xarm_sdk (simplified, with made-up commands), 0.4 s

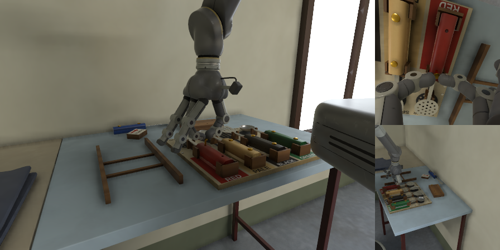R 365 314 69, -4 5 -100, -56 83 6, 4, tips 0 -16 159, 30 110 168, 0 12 161, -30 113 166. Camera -166 371 248, 97 -2 -26, -3 -100 -2
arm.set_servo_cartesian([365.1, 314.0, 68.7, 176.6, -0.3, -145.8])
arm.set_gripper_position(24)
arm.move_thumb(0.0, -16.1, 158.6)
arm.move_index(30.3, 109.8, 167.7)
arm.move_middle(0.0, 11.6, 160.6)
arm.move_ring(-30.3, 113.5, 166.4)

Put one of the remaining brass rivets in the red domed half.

arm.set_servo_cartesian([365.2, 314.3, 61.0, 176.6, -0.3, -145.8])
arm.set_gripper_position(16)
arm.move_index(30.3, 109.9, 167.6)
arm.move_ring(-30.3, 114.2, 166.1)
